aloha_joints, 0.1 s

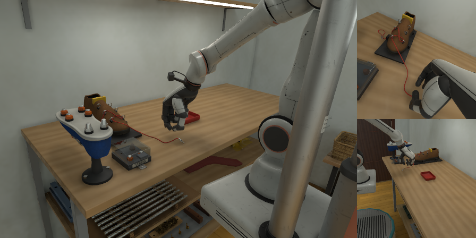R joints -8 -11 138 -3 33 1, 456 101 44, -21 16 -96, 97 -4 -22, 4, tips 24 48 154, 25 85 157, 9 62 105, -14 57 94, -30 56 85. Torso joints 390. Base. Camera -253 597 445, 75 -55 -37, -58 -82 4
[-0.135, -0.200, 2.408, -0.048, 0.572, 0.026, 0.03, 0.024, 0.048, 0.154, 0.025, 0.085, 0.157, 0.009, 0.062, 0.105, -0.014, 0.057, 0.094, -0.030, 0.056, 0.085, 0.390, 0.000, 0.000, 0.000]

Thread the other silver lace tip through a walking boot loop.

[-0.128, -0.254, 2.473, 0.144, 0.437, -0.332, 0.03, 0.024, 0.048, 0.154, 0.025, 0.085, 0.156, 0.009, 0.062, 0.106, -0.014, 0.057, 0.094, -0.030, 0.056, 0.084, 0.390, 0.000, 0.000, 0.000]
